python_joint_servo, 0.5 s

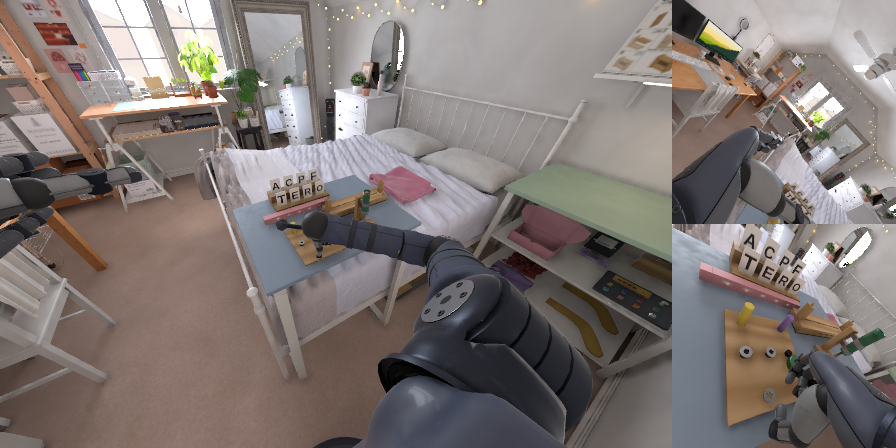R joints 28 56 -34 107 24 -95 84, 515 -415 33, 0 0 -100, 57 -82 0, 17, tips 17 24 106, 17 70 108, 7 43 75, -10 40 66, -22 39 60. L joints 83 16 -48 141 26 -106 148, 421 -32 490, 48 -87 -11, -88 -48 3, 96, tips 15 12 123, 21 -106 124, 4 -106 125, -13 -107 122, -28 -104 102. Torso joints 703. Camera 109 -62 586, 54 -56 -64, -72 -69 0
right.servo_j([0.482, 0.971, -0.591, 1.869, 0.411, -1.657, 1.473])
right.gripper.move(0.017)
right.move_thumb(0.017, 0.024, 0.106)
right.move_index(0.017, 0.070, 0.108)
right.move_middle(0.007, 0.043, 0.075)
right.move_ring(-0.010, 0.040, 0.066)
right.move_little(-0.022, 0.039, 0.060)
left.servo_j([1.443, 0.283, -0.833, 2.453, 0.461, -1.857, 2.585])
left.gripper.move(0.096)
left.move_thumb(0.015, 0.012, 0.123)
left.move_index(0.021, -0.106, 0.124)
left.move_middle(0.004, -0.106, 0.125)
left.move_ring(-0.013, -0.107, 0.122)
left.move_little(-0.028, -0.104, 0.102)
torso.move(0.703)

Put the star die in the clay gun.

right.servo_j([0.485, 0.950, -0.639, 1.822, 0.384, -1.610, 1.498])
right.gripper.move(0.018)
right.move_index(0.016, 0.070, 0.108)
right.move_ring(-0.010, 0.040, 0.067)
right.move_little(-0.021, 0.039, 0.060)
left.servo_j([1.446, 0.281, -0.831, 2.452, 0.464, -1.859, 2.584])
torso.move(0.702)
